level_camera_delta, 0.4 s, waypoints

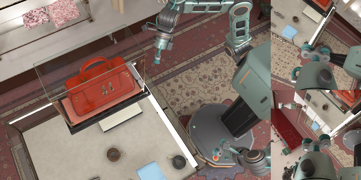R 82 919 599, -23 81 -54, 9 58 81, 40. L 325 999 235, -35 82 46, 67 -12 73, 40. Camera 2362, -1 90 44, 100 1 0

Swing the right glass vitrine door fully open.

R473501397461538482500 L500500500
